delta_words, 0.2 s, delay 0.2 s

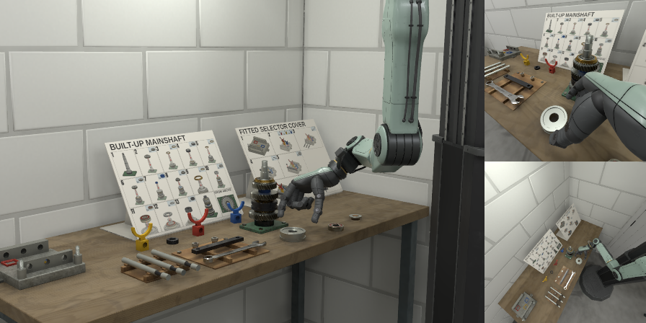R 162 477 1824, -31 82 -48, -84 0 54, 61, tips 19 2 149, 19 111 150, 8 53 90, -13 48 80. Base. Camera 1362, 0 17 98, 100 0 0

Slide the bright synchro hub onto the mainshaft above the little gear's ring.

R left 13 down 42 near 23 tipaway 0 close 1t500500500i500500500m500500499r500500500 B500500500
